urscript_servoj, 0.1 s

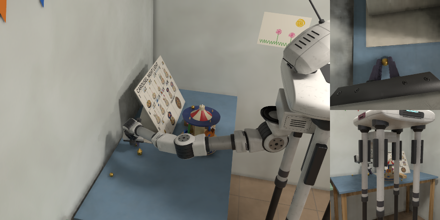R joints -13 77 91 49 74 61 55, 908 -248 822, 6 -50 -86, -99 -12 0, 19. Torso joints 682. Base. Camera 462 1148 1912, 17 -84 -51, -98 -21 3
servoj([-0.2331, 1.3398, 1.5893, 0.8520, 1.2984, 1.0657, 0.9609])
rq_move(212)
set_torso([0.682])
set_base([0.000, 0.000, 0.0000])

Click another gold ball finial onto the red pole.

servoj([-0.2691, 1.3646, 1.5985, 0.9303, 1.3097, 1.0608, 0.8919])
rq_move(255)
set_base([0.000, 0.000, 0.0005])
